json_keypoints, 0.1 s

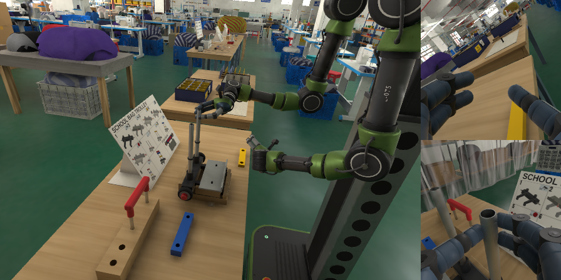R 554 4 302, 68 69 -25, 72 -70 0, 9, tips 0 -15 144, 12 12 146, -12 12 146. L 312 -133 148, 33 -94 -3, -75 -24 -62, 36, tips 0 27 145, 12 -26 146, -12 -26 147. Base. Camera 371 869 685, 13 -86 -49, -98 -19 7
{"right": {"points": [472.4, -78.7, 332.0, 543.2, 14.6, 302.2, 564.3, -5.9, 302.4], "thumb": [0.0, -14.6, 143.9], "index": [11.5, 11.6, 145.9], "middle": [-11.5, 12.3, 146.1]}, "left": {"points": [271.9, -19.4, 151.0, 290.5, -139.5, 130.2, 332.7, -125.7, 165.2], "thumb": [0.0, 27.4, 145.3], "index": [11.5, -26.2, 146.4], "middle": [-11.5, -26.2, 146.7]}, "base": [0.0, 0.0, 0.000]}

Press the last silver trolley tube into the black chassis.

{"right": {"points": [471.9, -78.7, 322.4, 546.2, 11.3, 292.7, 560.5, -2.7, 292.8], "thumb": [0.0, 11.2, 130.3], "index": [11.5, -10.5, 135.2], "middle": [-11.5, -10.8, 134.2]}, "left": {"points": [271.7, -19.5, 151.0, 290.4, -139.6, 130.3, 332.4, -125.9, 165.1], "thumb": [0.0, 26.6, 145.4], "middle": [-11.5, -26.3, 146.6]}}
